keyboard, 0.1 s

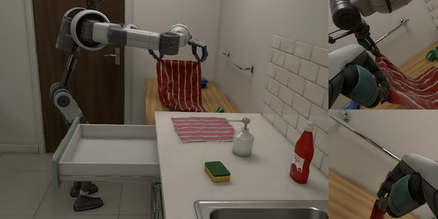R 277 387 2221, 18 98 0, 98 -18 3, 0, tips 22 52 152, 30 69 154, 6 69 153. L -21 390 2212, 38 93 -3, -92 38 5, 0, tips 22 -53 151, 30 -67 153, 6 -67 154. Base. Camera 1503, 2 33 94, 100 -5 0

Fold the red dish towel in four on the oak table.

-
